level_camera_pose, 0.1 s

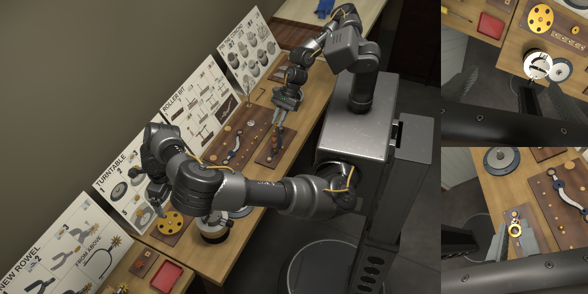R 98 1223 1183, -42 77 -48, -76 0 65, 19. L -282 1031 701, 0 100 0, 36 0 93, 110. Base. Camera 2261, -9 75 66, 99 12 0
R525806546458577452424500565019 L429758425500600500536500593110 B500500500

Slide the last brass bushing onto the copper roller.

R523806543458577452424500565000
